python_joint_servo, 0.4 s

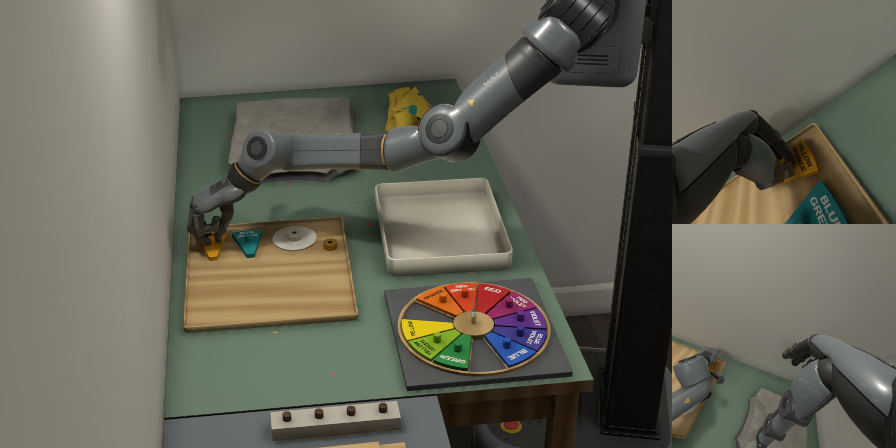R joints 107 33 -67 71 -106 88 -120, 588 91 488, 0 0 -100, 100 0 0, 96, tips 17 -13 122, 29 106 123, 6 107 125, -18 107 121. L joints 39 20 -27 48 5 -46 48, 743 285 32, 7 3 -100, -95 -31 -7, 2, tips 16 -37 123, 24 -53 125, 6 -58 124, -13 -40 64. Torso joints 716. Base. Camera 129 2055 1189, 17 -83 -52, -98 -18 -3
right.servo_j([1.876, 0.577, -1.173, 1.234, -1.844, 1.536, -2.094])
right.gripper.move(0.096)
right.move_thumb(0.017, -0.013, 0.122)
right.move_index(0.029, 0.106, 0.123)
right.move_middle(0.006, 0.107, 0.125)
right.move_ring(-0.018, 0.107, 0.121)
left.servo_j([0.673, 0.343, -0.469, 0.834, 0.083, -0.804, 0.842])
left.gripper.move(0.002)
left.move_thumb(0.016, -0.037, 0.123)
left.move_index(0.024, -0.053, 0.125)
left.move_middle(0.006, -0.058, 0.124)
left.move_ring(-0.013, -0.040, 0.064)
torso.move(0.716)
base.move(0.000, 0.000, 0.000)

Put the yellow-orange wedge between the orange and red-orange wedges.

right.servo_j([1.878, 0.576, -1.172, 1.235, -1.845, 1.537, -2.092])
left.servo_j([0.573, 0.409, -0.405, 1.117, 0.076, -0.990, 0.832])
left.gripper.move(0.000)
left.move_thumb(0.018, -0.051, 0.118)
left.move_index(0.023, -0.045, 0.122)
left.move_middle(0.006, -0.050, 0.121)
left.move_ring(-0.013, -0.040, 0.060)
